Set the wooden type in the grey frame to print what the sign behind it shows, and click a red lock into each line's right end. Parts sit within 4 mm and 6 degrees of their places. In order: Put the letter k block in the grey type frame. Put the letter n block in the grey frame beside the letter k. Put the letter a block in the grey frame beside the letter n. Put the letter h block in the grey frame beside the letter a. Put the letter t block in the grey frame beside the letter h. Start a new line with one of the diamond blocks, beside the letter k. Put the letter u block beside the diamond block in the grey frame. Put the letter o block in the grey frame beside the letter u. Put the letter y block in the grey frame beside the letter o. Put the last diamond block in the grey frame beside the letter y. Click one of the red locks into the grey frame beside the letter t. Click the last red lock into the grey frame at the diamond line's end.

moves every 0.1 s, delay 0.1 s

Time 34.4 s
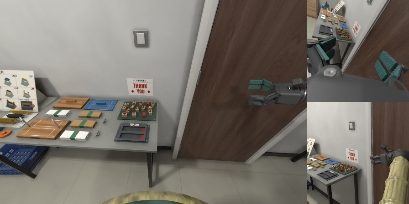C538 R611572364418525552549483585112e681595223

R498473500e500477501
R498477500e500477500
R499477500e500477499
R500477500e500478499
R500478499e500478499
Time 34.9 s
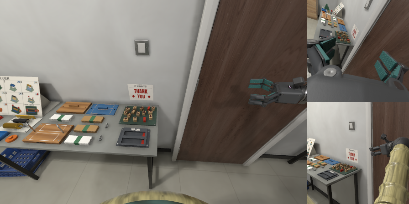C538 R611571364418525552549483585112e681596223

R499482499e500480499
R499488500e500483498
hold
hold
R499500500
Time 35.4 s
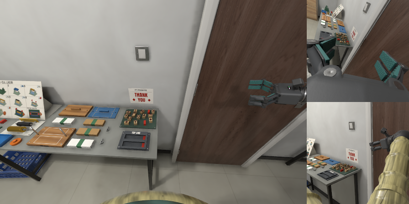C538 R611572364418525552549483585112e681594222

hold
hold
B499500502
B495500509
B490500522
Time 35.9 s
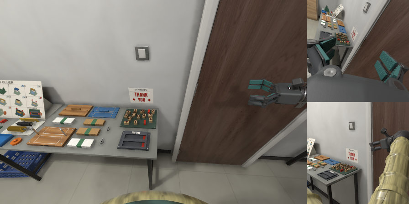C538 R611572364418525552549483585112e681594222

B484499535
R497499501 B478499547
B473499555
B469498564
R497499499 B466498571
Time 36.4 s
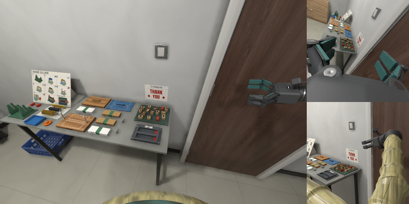C538 R610572364418525552549483585112e680594220

B464498574
B463497576
B463497576
B464498573
B467498566
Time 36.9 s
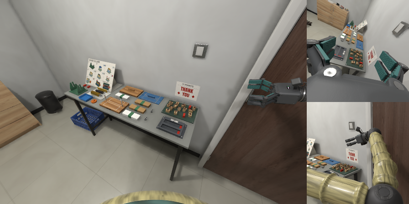C538 R610572364418525552549483586112e681593220

B471498560
B475499552
B481499539
R502499499 B487499528
B493499516
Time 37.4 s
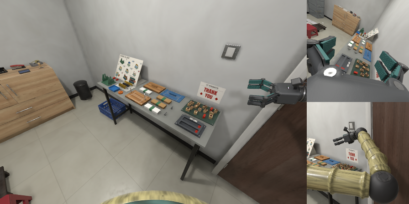C538 R610571364418525552549483585112e681594222

R501500500
hold
hold
hold
hold
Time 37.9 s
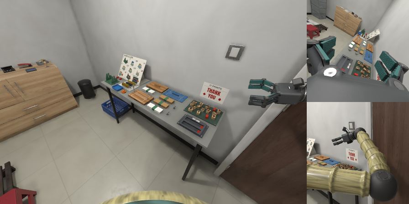C538 R611572364418525552549483585112e681594222

hold
B500500500
R498500501
R497501502499499500500
R496503504
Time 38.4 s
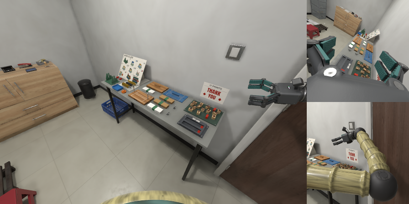C538 R611572364418525552549483586112e681594223

R494504507499499501500
R491505508498498501500
R489506509497497501500
R488508511497497501500
R488509513497497502500
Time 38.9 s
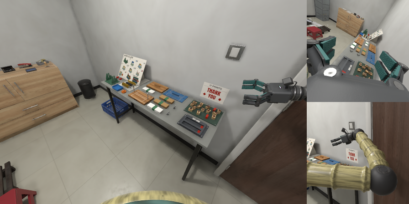C538 R607574368416526548546487588112e682591227

R486510514497497502500
R485512515496497501500
R483514516495496501500
R482514517495496502500
R482516518495497501500
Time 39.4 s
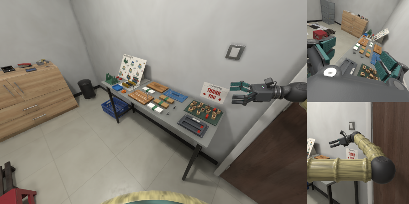C538 R599581377412526540540495592112e683585238

R481518518495497501500
R481520519494497501500
R481521519493497500500
R481522519493497499500
R482523519494498499500
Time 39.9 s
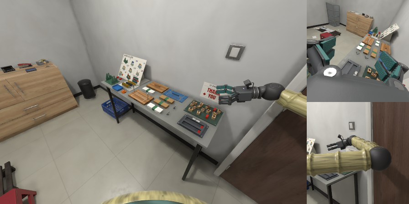C538 R589592387409529531534507594112e682577254

R483525518493499499500e492474531
R485526518493499498500e491466531
R486529520492499497500e488462536
R488532521492500496500e486465537
R490530519493501496500e486470532
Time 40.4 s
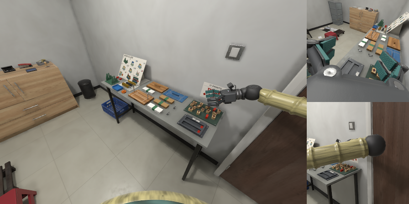C538 R581606397409535524532518593112e677565271

R494528515493501495500e485473530
R498527516494501494500e483471530
R500527517494502494500e482472529
R503525516495503493500e481472527
R507524514496503492500e479469525
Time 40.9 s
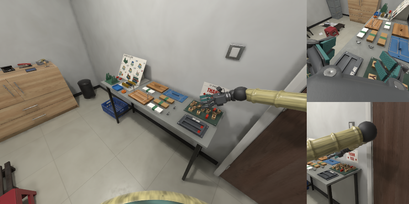C538 R580621406413545521536526590112e669549288

R511521515496503492500e477469525
R514519515496504491500e477471523
R517517515497504491500e476470521
R520514514498504490500e474470521
R522511513498504490500e474471519
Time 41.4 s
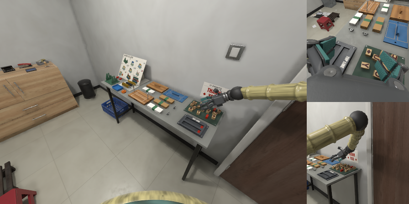C538 R588632414423559523545526586112e657534301

R524508513498504490500e474472517
R526505512499504490500e473473516
R528503511500504490500e473474514
R528500509499504489500e473475513
R529497508499503489500e473476512
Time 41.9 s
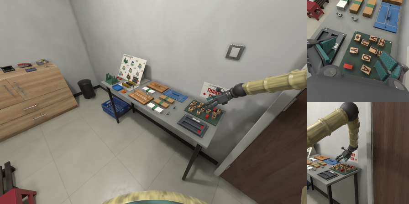C538 R602636420436572527555519581112e643520310

R528496506499503490500e474478511
R528495504499503491500e475480509
R528493503499502491500e476481508
R527491501499502491500e477483507
R524489501499502492500e478484506
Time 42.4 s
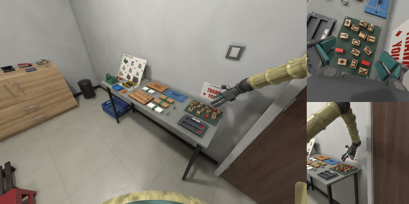C538 R618633423451582528561510578112e630510315

R522489500499501493500e480486506
R520489500499501493500e482487505
R519490500499501493500e484489504
R517490499500501494500e486491503
R514490499500501496500e487492502
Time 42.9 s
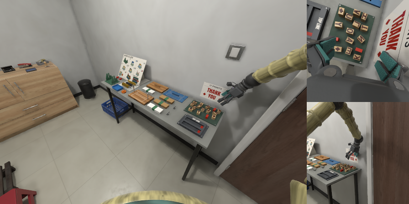C538 R630627423462588528564503577112e620502318

R511492499500501497500
R508494500499501497500
R505495500
R504496501500500498500
R504496501
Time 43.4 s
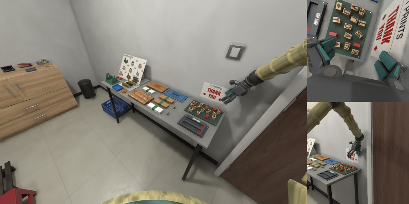C538 R635624423466590528565501576110e616500318

hold
hold
hold
R503508502
R502519503501500500460
R502532504500501500460
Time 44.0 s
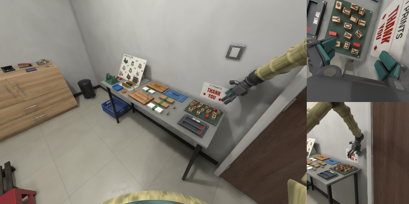C538 R635625423468590528565500576111e616500319

R500538505499501501460
R497533503500500501460
R496525500501500500471
R498518500
R499513500
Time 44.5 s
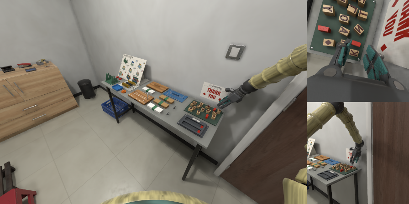C538 R635641424468590529566499575040e619509325

R500508500
R500505499
hold
R499500500
hold
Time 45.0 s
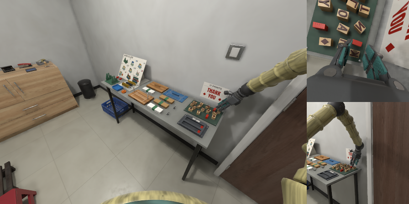C538 R635646424468590529566499575041e621512326

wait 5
R499499499
hold
hold
hold
R497502499
R495504498500499500500
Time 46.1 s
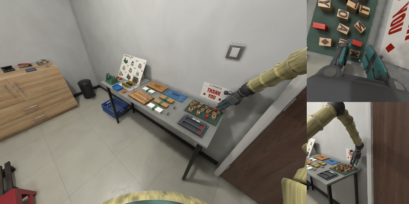C538 R634646424468590529566499575041e620512326

R496504498
R498504499
R499506499
R500508500
R500506500
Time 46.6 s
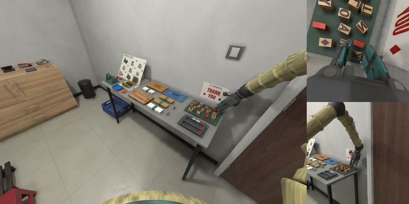C538 R633649424468590529565499576041e621513326

hold
R499500500
R499499500500500500482
R499500500
hold
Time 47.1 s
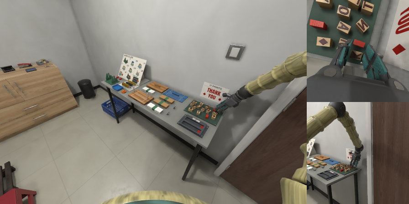C538 R633651424468590529565499576040e621514327

hold
hold
hold
R499488499
R497477498
R483476495
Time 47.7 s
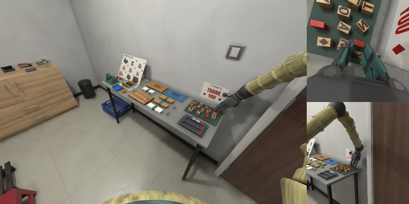C538 R633649424467590529565499576032e621513326

R468482490500500499500
R458488487501500498500
R453493485502500498500
R451496484502500498500
R450497485502500499500
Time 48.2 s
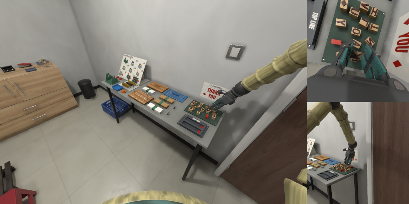C538 R617641419470590531566496575032e613500322

R450498485502499499500
R451499485502499499500
R451500484501500499500
R451501485501500498500
R450502485502500498500
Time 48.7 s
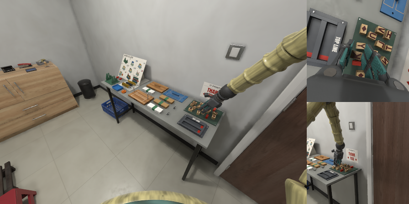C538 R590640410472590534565492575032e604491319

R452504485
R459505487501500499500
R467506490501499499500
R477506493
R487506496
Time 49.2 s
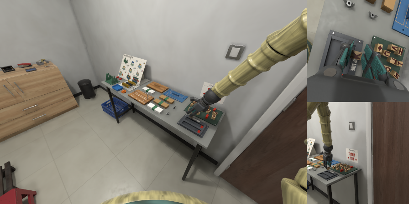C538 R567642403475590537565487575032e596488320

R495506498
R498506499
R499503500
hold
hold
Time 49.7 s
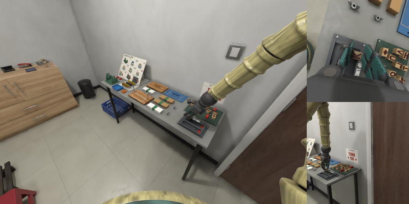C538 R563645402475590537564487575032e597490322

R498504501500501500500
R497509502
R498509502
R499507500
R499503498
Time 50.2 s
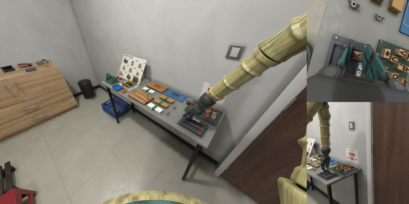C538 R562649403475590537565488575032e597493324

R498502498500500501500
R499503501497500503500
R500505503493500506500
R499505505493500506500
R498504504496500504500
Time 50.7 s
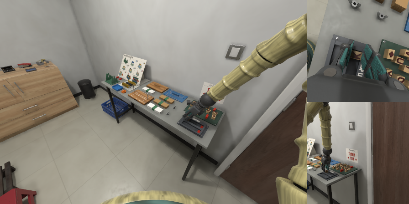C538 R562651403469590531566496575032e597495326

R499502502
R499503501
hold
hold
R499503501500500500510
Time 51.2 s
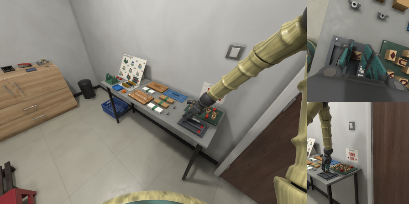C538 R562651404468590529566499575032e596496328

R499503501500500500508
hold
hold
hold
hold
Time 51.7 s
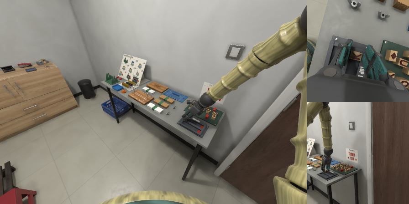C538 R562652404468590529566499575041e596496328

hold
R500491500
R502482501500501501504
R513478508502503502500e511492487
R527482516504506504500
R539488523506510507500
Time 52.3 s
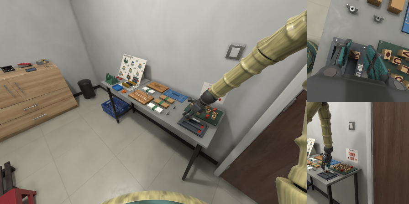C538 R564646406467589531567499574045e598493325

R544492526508512508500
R544494526509513507500
R544495526510513507500
R544497527511513507500
R546499527511514507500
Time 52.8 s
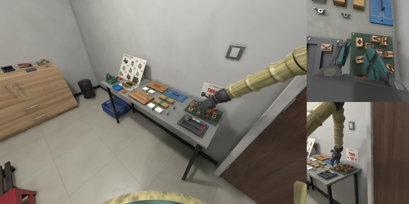C538 R587641419465579550581500558045e626504315

R545500526511514506500
R543500525511513505500
R538502523510511504500
R531504518508508503500
R521505513505505501500
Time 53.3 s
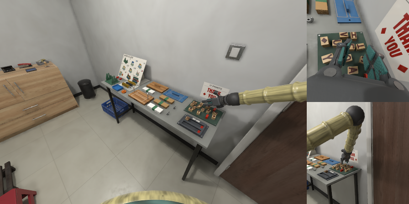C538 R610642433471565571593500537045e654530302

R511504508
R503504503
R500504501
R499502500
R499501500
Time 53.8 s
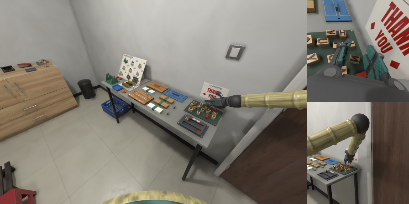C538 R617645437474561575594500533045e659539301

hold
hold
hold
hold
R500502500
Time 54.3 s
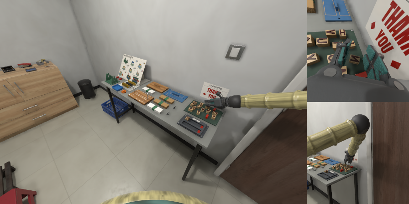C538 R616645437474561575594500533045e659539301

R499505501
R499509501
R499512500
R500509499
R500504499
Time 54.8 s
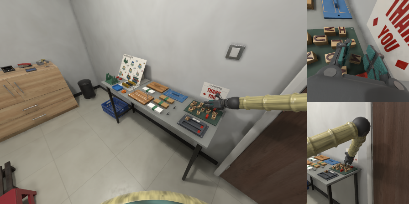C538 R616650437474561575594500533045e660543301

hold
hold
R499499500500500500478
hold
hold
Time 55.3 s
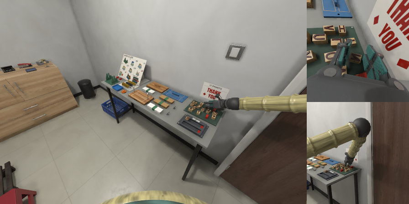C538 R616650437474561575594500533035e660544301

hold
hold
hold
R499488499
R497477498
R486475489500497499500
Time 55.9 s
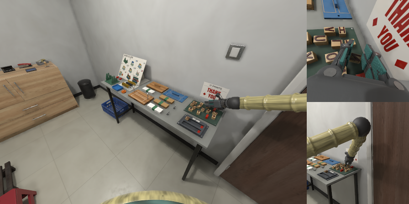C538 R616647437474561575594500533032e660543301

R474481480501493498500
R465489473501490498500
R462495469501488498500
R459497468501486497500
R459497467501486497500
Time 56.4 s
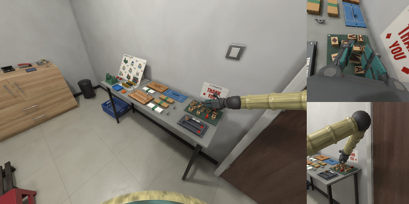C538 R601640425465561571588496547032e660535295

R458499466501486498500
R459501467502486498500
R459503467502486498500
R460504468502487498500
R465505472501489498500
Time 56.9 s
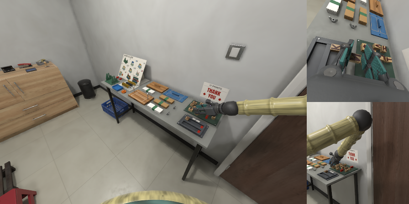C538 R579640407450560562573490568032e662534291

R472506478501492499500
R481507485501495499500
R490507491500498500500
R495506496
R498505499
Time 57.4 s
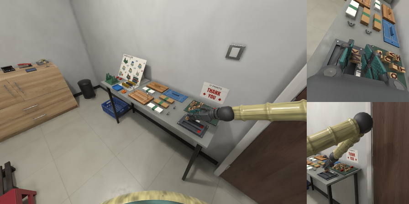C538 R568644398445560558566488574032e663537291

R500503500
R500501501
hold
hold
hold
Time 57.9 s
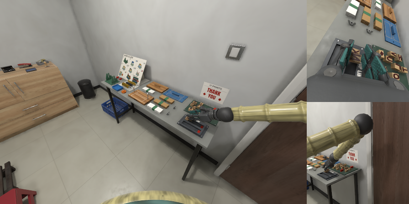C538 R568645398445561558566488574032e664539292

hold
R499503500
R499506500500499500500
R500508500
R500507500
R498504499
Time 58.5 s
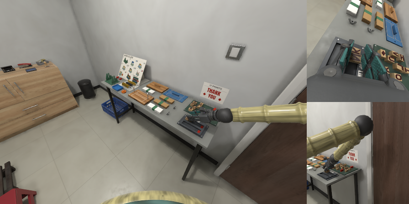C538 R568648398445561557565488575032e664541293

R497502498
R498503500497500503500
R501504503493500506500
R500504505493500506500
R498503505496501503500
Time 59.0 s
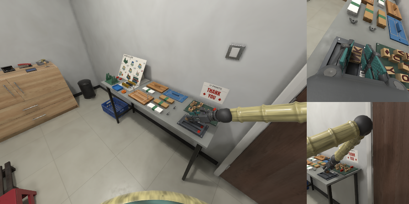C538 R567650399441561553565496576032e663541295

R498502502498500501500
hold
hold
R499500501
hold
hold
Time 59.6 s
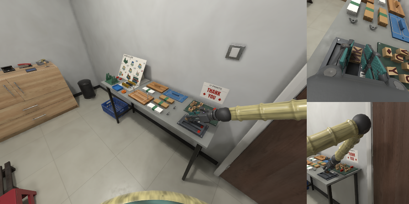C538 R567651399440561552565500576032e661539298

R499500501501500500510
R498500501501500500508
hold
hold
hold
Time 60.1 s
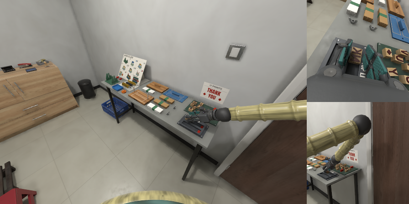C538 R567651400440561552565499576041e661540297

hold
R500491500
R502483501500500500504
R513479507500501500500
R526481515499503499500
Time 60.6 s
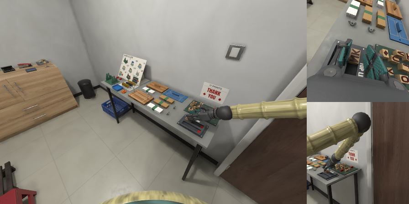C538 R568646400440561552565500576045e661537296

R537487521499504499500e495483495
R542492524499505499500e497490497
R545497524499505499500e496492500
R544497525500505499500e496494502
R543500525500505499500
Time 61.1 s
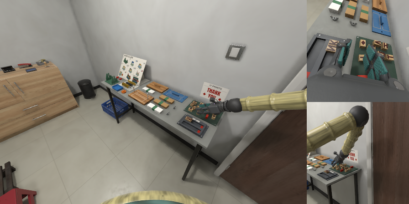C538 R589641412445562556571500570045e658528295

R543501524499505499500
R537504520499504499500
R529504516500504499500
R519505511
R511506506
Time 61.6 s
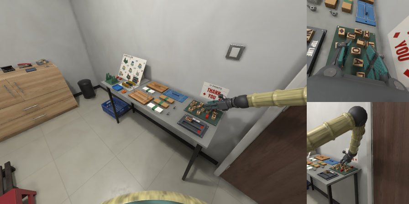C538 R609643423450564559576500565045e656528298

R504506503
R501504501
R500502500
R499501499
hold
